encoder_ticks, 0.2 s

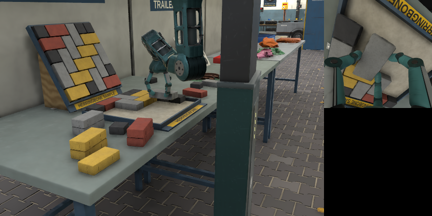R joints 36 -13 127 -35 -92 -126, 242 -193 74, 0 0 -100, 13 99 0, 65, tips 0 -51 152, 31 18 151, -31 18 150. Torso joints 787. Base. Camera -264 1046 414, 36 -89 -29, -93 -37 -2
2453,1899,3492,1655,1002,612,65,0,-51,152,31,18,151,-31,18,150,787,0,0,2048

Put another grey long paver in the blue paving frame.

2449,1888,3458,1651,1041,642,51,0,-19,144,20,-4,144,-22,-4,144,788,0,0,2048
